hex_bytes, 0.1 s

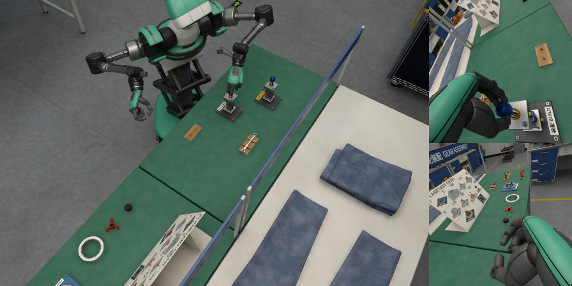R -288 1303 984, 60 67 -44, -60 2 -80, 7, tips 17 32 106, 18 63 108, 7 43 74, -10 40 66, -21 39 59. L 109 1389 1242, -1 100 0, 22 0 98, 20, tips 14 -28 124, 23 -63 125, 6 -62 125, -10 -42 56, -22 -42 51. Base. Camera 1574, 1 84 55, 100 -2 0

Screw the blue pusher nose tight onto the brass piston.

800800800800800800EE38008008008008008008008008008008008008008008008057FD800803805A6AF378097F3800800800800800800800800800800800800800800800800
